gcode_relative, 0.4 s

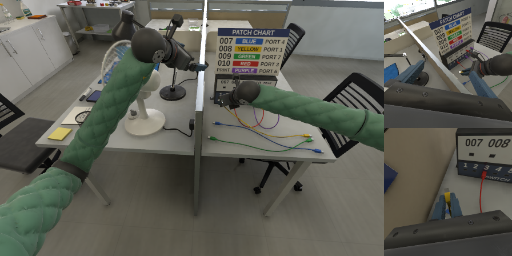R 843 -180 127, 69 27 -68, 36 -93 0, 13. L 774 -32 375, 72 -56 -42, -70 -62 -36, 110. Base. Camera 146 -6 625, 72 -3 -69, -4 -100 0

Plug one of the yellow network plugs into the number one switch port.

T1 G91 G1 X39.0 Y-8.4 Z-24.8 A-0.3 B0.1 C-16.4 S0.0
